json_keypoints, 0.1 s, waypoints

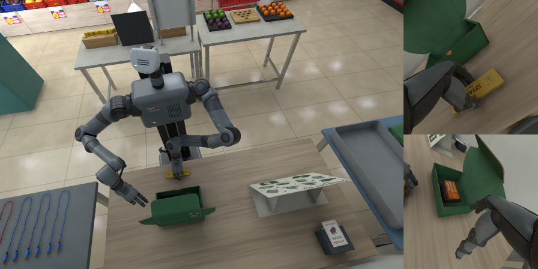R 458 -256 936, 0 0 -100, 78 63 0, 96, tips 16 -13 122, 29 106 124, 6 107 125, -13 40 67. L 327 -29 796, -1 1 -100, -99 12 1, 40, tips 16 -17 124, 26 -73 124, 6 -73 125, -13 -41 60. Base. Camera 846 36 1975, -54 12 -83, 26 96 -4
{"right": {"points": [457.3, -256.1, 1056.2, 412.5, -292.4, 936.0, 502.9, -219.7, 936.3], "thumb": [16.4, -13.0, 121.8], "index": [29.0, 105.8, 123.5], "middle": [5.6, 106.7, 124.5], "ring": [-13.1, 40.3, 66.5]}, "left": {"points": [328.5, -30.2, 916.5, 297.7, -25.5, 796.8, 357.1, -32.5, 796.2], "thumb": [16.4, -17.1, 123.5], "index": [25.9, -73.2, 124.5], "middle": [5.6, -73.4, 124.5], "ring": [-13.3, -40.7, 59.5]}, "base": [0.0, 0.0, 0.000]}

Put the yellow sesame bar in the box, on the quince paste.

{"right": {"points": [457.6, -255.3, 1056.2, 411.8, -290.7, 936.1, 503.4, -219.5, 936.2], "thumb": [16.5, -13.1, 121.9], "index": [29.2, 106.2, 123.0], "middle": [5.6, 107.0, 124.4], "ring": [-13.3, 40.3, 66.6]}, "left": {"points": [327.4, -30.0, 925.4, 303.6, -26.0, 805.6, 348.7, -31.3, 805.1], "thumb": [17.6, -34.6, 120.4], "index": [25.0, -64.0, 122.9], "middle": [5.6, -64.3, 122.2], "ring": [-13.3, -41.7, 57.5]}, "base": [-0.1, 0.0, -0.001]}
